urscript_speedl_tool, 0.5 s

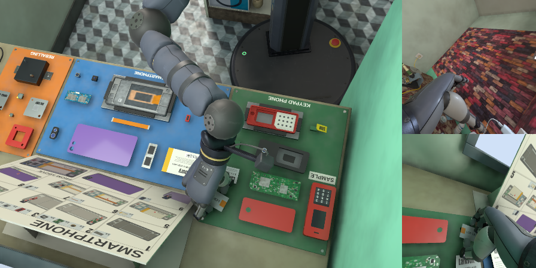R -66 796 149, 13 99 -11, -64 0 -77, 20, tips 17 22 107, 17 71 108, 6 44 75, -10 40 66, -22 39 59. L 522 519 314, -40 -5 -91, -86 36 36, 96, tips 15 12 123, 21 -106 124, 4 -106 125, -13 -107 122, -28 -104 102. Camera 804, -12 93 36, 99 13 0

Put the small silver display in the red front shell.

speedl(in_tool([-0.001, 0.000, 0.005, 0.00, 0.00, 0.00]), a=5) # right
rq_move(201) # right
set_thumb([0.000, 0.000, 0.000]) # right
set_index([0.000, 0.000, 0.000]) # right
set_middle([0.000, 0.000, 0.000]) # right
set_ring([0.000, 0.000, 0.000]) # right
set_little([0.000, 0.000, 0.000]) # right
speedl(in_tool([0.000, 0.000, 0.000, 0.00, 0.00, 0.00]), a=5) # left
rq_move(0) # left
set_thumb([0.000, 0.000, 0.000]) # left
set_index([0.000, 0.000, 0.000]) # left
set_middle([0.000, 0.000, 0.000]) # left
set_ring([0.000, 0.000, 0.000]) # left
set_little([0.000, 0.000, 0.000]) # left
